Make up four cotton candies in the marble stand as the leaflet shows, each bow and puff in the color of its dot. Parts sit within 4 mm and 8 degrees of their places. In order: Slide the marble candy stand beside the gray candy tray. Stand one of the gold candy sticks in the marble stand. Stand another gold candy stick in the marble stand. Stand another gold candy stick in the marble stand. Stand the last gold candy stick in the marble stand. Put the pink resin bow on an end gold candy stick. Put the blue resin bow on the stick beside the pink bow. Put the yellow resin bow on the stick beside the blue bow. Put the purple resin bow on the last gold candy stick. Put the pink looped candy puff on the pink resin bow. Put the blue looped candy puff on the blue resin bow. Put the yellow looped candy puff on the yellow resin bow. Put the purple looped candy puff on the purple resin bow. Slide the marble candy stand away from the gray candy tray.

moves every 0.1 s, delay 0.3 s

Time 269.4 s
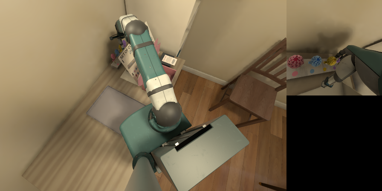C566 R454682446508598481463521590062t515494624i515599625m506544574e493583359 E470566

R500500501
hold
hold
R500495502
R500490504
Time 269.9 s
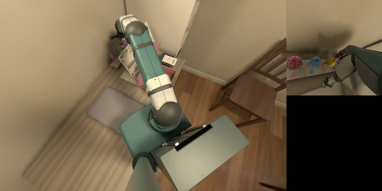C566 R454682447508598481463521590062t515494624i515599625m506544574e493584359 E470566

R500488505500500500500
R500487506500499499500
R501484506502492497500
R502481505504485494500
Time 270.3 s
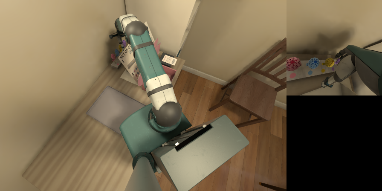C566 R453680448508598481463521591062t515494624i515599625m506544574e493584359 E470566

R503479505505480492500
R503479505506476490500
R504479505508475490500
R505477505509476490500
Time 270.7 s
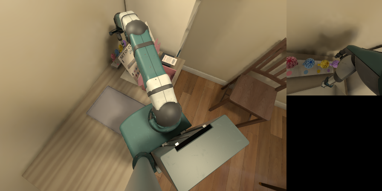C566 R454673450515598485454520586062t515494624i515599625m506544574e494583359 E470566

R506477505510476490500
R506477507511476489500
R506476507511477489500
R506476507511477488500
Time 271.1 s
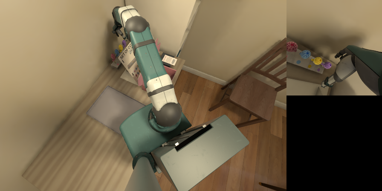C566 R456664453531595505429520567062t515494624i515599625m506544574e494577357 E470566

R506476507511478488500
R506478507511480488500
R505482507509483490500
R503486505507488492500
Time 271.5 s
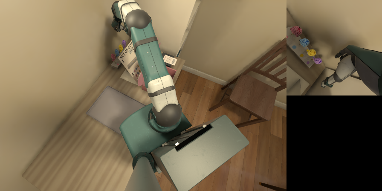C566 R459653458540585534412524542062t515494624i515599625m506544574e496570354 E470566

R502492503504493496500
hold
hold
hold
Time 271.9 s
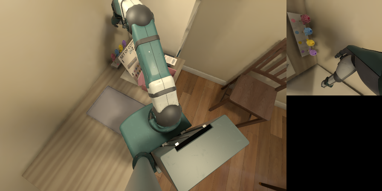C566 R461644461540573555408533523062t515494624i515599625m506544574e497565351 E470566

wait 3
R501500499
hold
R500500500
hold
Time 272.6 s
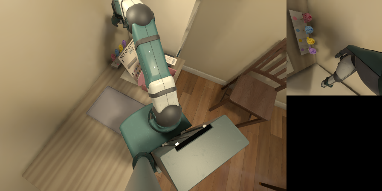C566 R461643461540572557408534521062t515494624i515599625m506544574e497565351 E470566

R499501499499501500500
R497504493496504503500
R494509485493508505500
R492514478490513508500
R490517473488517510500
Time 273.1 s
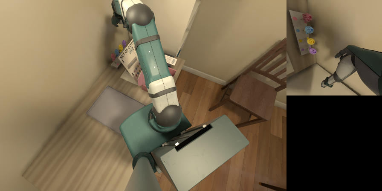C566 R461644461540572556408534522062t515494624i515599625m506544574e497565351 E470566

R489520469487520510500
R490522467486521510500
R490523467486522510500
R489523469487523509500
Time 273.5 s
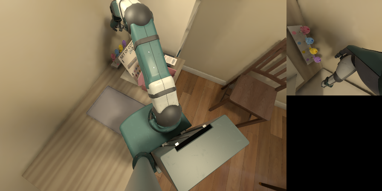C566 R458650452540583538410528534062t515494624i515599625m506544574e496564349 E470566

R487523473487523508500
R485524477486523506500
R482525482486522505500
R480524486487522503500
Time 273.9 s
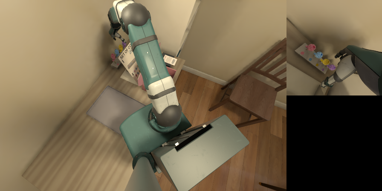C566 R454660436535593507422525557062t515494624i515599625m506544574e494563348 E470566

R481523489488520502500
R484521491490517501500
R491516494494510500500
R498511496498504500500
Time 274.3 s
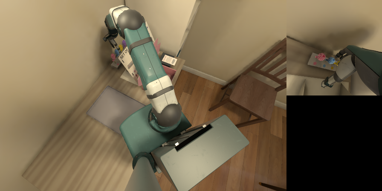C566 R446671427525594477443533575062t515494624i515599625m506544574e489570350 E470566

R502507497
R503507497
hold
hold
